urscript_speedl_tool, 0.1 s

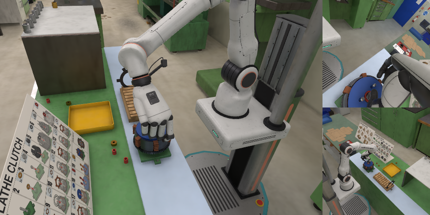R 4 555 609, -4 99 12, 55 13 -82, 24, tips 24 35 155, 24 99 156, 9 62 105, -14 57 94, -30 56 84. Base. Camera 1498, 2 59 81, 100 -4 0

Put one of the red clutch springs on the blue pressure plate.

speedl(in_tool([-0.077, -0.029, -0.103, -0.05, 0.11, 0.24]), a=5)
rq_move(220)
set_thumb([0.000, 0.029, 0.000])
set_index([0.001, -0.024, 0.000])
set_middle([0.000, 0.000, 0.000])
set_ring([0.000, 0.000, 0.000])
set_little([0.000, 0.000, 0.000])
set_base([0.000, 0.000, 0.00])
